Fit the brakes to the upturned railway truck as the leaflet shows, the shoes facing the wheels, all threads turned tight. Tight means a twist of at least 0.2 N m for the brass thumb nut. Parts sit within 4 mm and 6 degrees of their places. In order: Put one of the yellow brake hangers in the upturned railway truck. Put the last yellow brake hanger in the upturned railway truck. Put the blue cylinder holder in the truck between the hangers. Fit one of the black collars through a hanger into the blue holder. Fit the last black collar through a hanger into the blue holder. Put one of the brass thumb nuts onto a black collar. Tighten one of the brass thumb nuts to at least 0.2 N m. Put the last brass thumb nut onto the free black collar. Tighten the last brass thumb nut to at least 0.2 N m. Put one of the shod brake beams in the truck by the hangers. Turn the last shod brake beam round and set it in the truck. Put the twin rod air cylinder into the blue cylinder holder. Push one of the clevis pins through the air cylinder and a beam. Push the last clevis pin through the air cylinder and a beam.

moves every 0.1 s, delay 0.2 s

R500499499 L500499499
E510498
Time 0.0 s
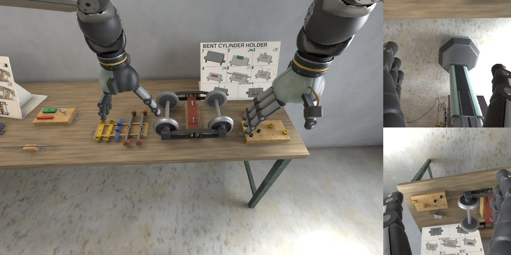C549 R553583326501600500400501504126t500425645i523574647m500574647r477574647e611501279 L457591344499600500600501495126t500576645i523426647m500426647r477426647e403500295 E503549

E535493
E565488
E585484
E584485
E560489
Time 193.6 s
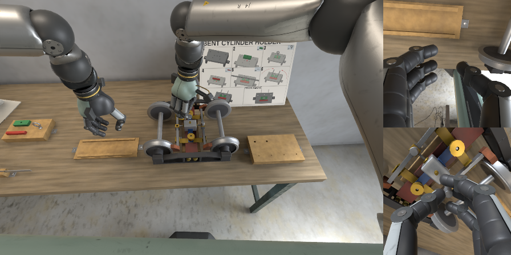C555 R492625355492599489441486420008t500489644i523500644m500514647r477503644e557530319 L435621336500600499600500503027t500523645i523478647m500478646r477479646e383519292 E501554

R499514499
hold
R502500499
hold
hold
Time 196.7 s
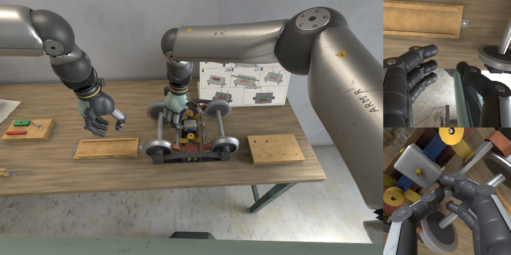C555 R486639354492599487440485421008t500488644i523500645m500514647r477504645e548541320 L435620336500600499600500503027t500523645i523478647m500478646r477479646e383519292 E501554

hold
Rt500504499m500492497
Rt500501499m500498499
Rt500499500i500501500m500501500
Rr500501500
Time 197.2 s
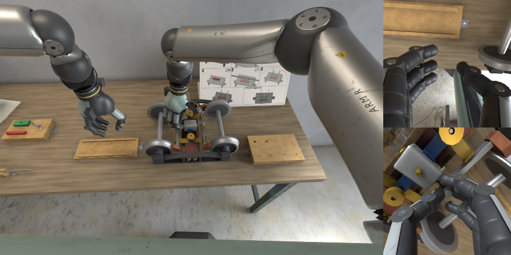C555 R486639354492599487440485421008t500488644i523500645m500514647r477503644e548541320 L435620336500600499600500503027t500523645i523478647m500478646r477479646e383519292 E501554

R502499498t500499500i500502500r500502500
Rt500498500i500502500m500501500
R501499499t500496500i500504500m500503500r500504500
Rt500492500i500511501m500506499r500511501
Ri500515501m500505499r500512501
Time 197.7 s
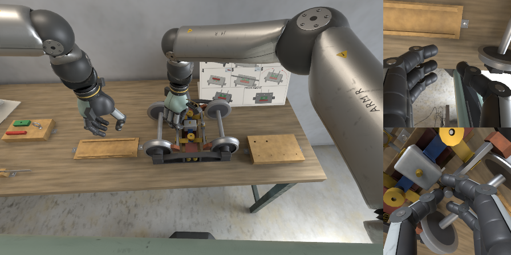C555 R487639354492599487440485421012t500486644i523502645m500516648r477504644e549541320 L435620336500600499600500503027t500523645i523478647m500478646r477479646e383519292 E501554

Ri500513501m500502499r500510501
Rt500499500i500509501m500499499r500506501
Rm500498500
R501497498m500499500r500502501
R501488498
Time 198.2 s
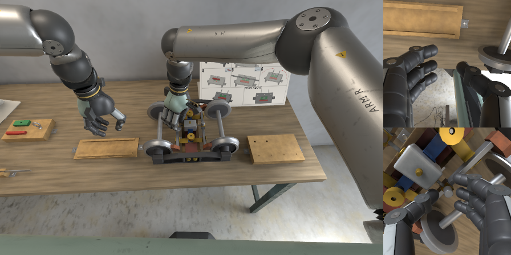C555 R486639354492599487440485421023t500479644i523517646m500520646r477517646e548541320 L435620335500600499600500503027t500523645i523478647m500478646r477479646e383519292 E501554

R503478498t500497500i500503500m500503500r500504500
R509465497t500493500i500507500m500506500r500507500
R519459494501500500500t500490500i500510500m500509500r500510500
R537469489502500499500t500489500i500511500m500511500r500511500
R553485484502500499500t500489500i500511500m500511500r500511500
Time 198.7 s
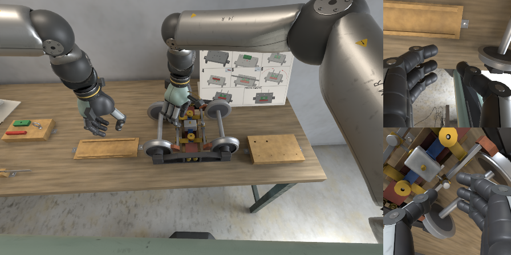C555 R489628354492599488440485421030t500476645i523523646m500523647r477523646e551535319 L435621335500600499600500503027t500523645i523478647m500478646r477479646e383519292 E501554

R561495482502500499500e558490492
R562498482502500498500t500495500
R561499482502500498500
R559499482502500498500
R560499482502500498500
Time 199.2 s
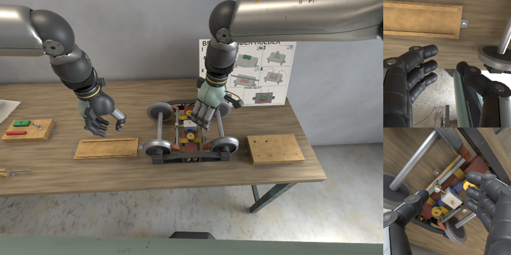C555 R517622346494600493440491420053t500464645i523535646m500535647r477535646e579527315 L435620336500600499600500503027t500523645i523478647m500478646r477479646e382519292 E501554

R561499483502500498500e548497474
R561500483502500498500e547497470
R559499483503500498500
R554499484
R547500486502500498500
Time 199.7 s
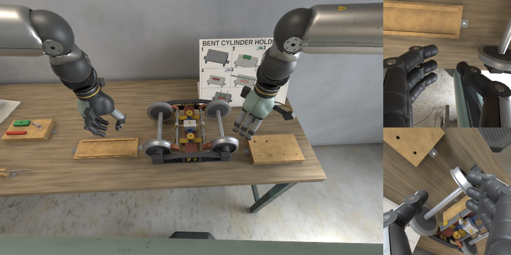C555 R550622338497600498440496420054t500464645i523535646m500535647r477535646e608526302 L435620336500600499600500503027t500523645i523478647m500478646r477479646e382519292 E501554

R533500491
R521499494
R509499497
R502499498
hold
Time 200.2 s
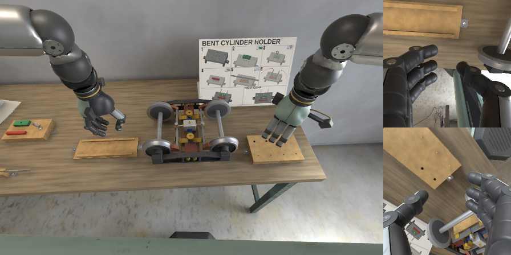C554 R569622333499600500440499420054t500464645i523535646m500535647r477535646e624528288 L435620336500600499600500503027t500523645i523478647m500478646r477479646e382519292 E501554

hold
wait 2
R499499499
R498499500
hold
hold
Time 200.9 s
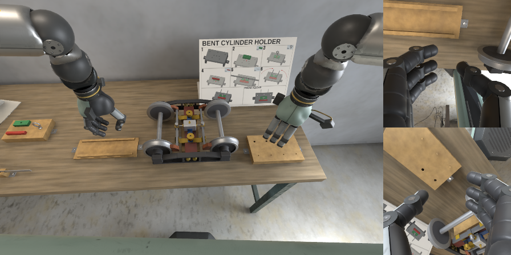C554 R569621333499600500440499420054t500464645i523535646m500535647r477535646e624528288 L435620336500600499600500503027t500523645i523478647m500478646r477479646e382519292 E501554

hold
hold
hold
hold
hold
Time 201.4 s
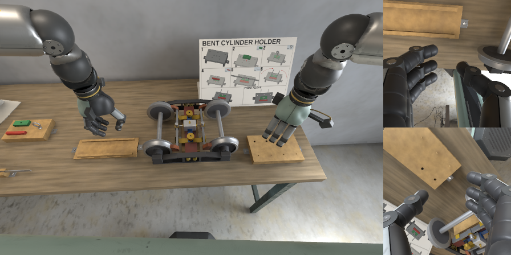C554 R569621333499600500440499420054t500464645i523535646m500535647r477535646e624528288 L435620336500600499600500503027t500523645i523478647m500478646r477479646e382519292 E501554

hold
hold
hold
hold
hold
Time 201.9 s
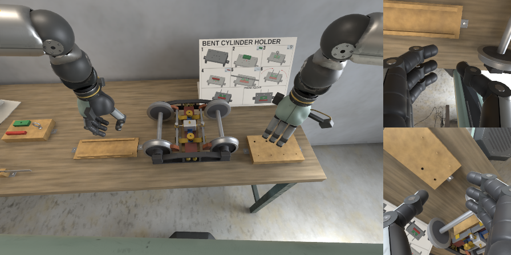C554 R569621333499600500440499420054t500464645i523535646m500535647r477535646e624528288 L435620336500600499600500503027t500523645i523478647m500478646r477479646e382519292 E501554

done
